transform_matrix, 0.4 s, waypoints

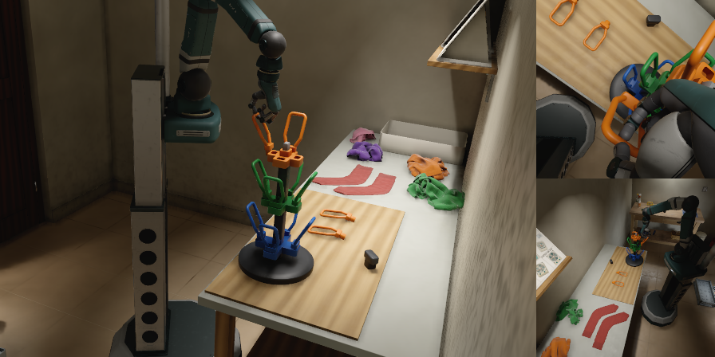R 245 -270 1296, -53 42 -74, 61 -42 -68, 0, tips 18 35 106, 20 54 109, 7 45 63. Base. Camera 64 -1761 1727, 14 91 -39, 99 -13 7
matrix: 0.590 0.609 -0.530 0.245 0.807 -0.416 0.420 -0.270 0.035 -0.675 -0.737 1.296; gripper: 0.000; thumb: 0.018 0.035 0.106; index: 0.020 0.054 0.109; middle: 0.007 0.045 0.063
base: 0.000 0.000 0.000

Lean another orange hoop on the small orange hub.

matrix: 0.610 0.585 -0.535 0.231 0.789 -0.382 0.481 -0.330 0.077 -0.715 -0.695 1.353; thumb: 0.018 0.040 0.104; index: 0.021 0.046 0.104
